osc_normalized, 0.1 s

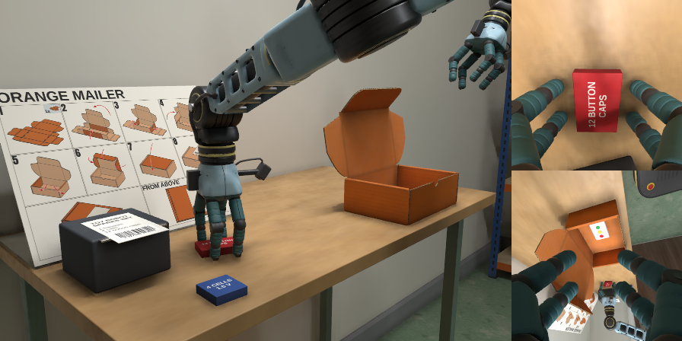R 395 -265 1052, 16 47 -87, -95 31 0, 39, tips 19 -27 131, 19 28 131, -19 27 131, -19 -28 131. L 531 376 795, 0 0 -100, -92 40 0, 62, tips 18 39 131, 19 -39 131, -19 -39 131, -19 39 131. Base. Camera -29 841 1057, 70 -69 -19, -70 -71 -1

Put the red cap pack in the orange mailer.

[0.000, 0.000, 0.000, 0.000, 0.000, 0.000, 0.30, 0.000, 0.000, 0.000, 0.000, 0.000, 0.000, 0.000, 0.000, 0.000, 0.000, 0.000, 0.000, 0.000, 0.000, 0.000, 0.000, 0.000, 0.000, 0.00, 0.000, -0.033, 0.000, 0.000, 0.034, 0.000, 0.000, 0.031, 0.000, 0.000, -0.036, 0.000, 0.000, 0.000, 0.000]
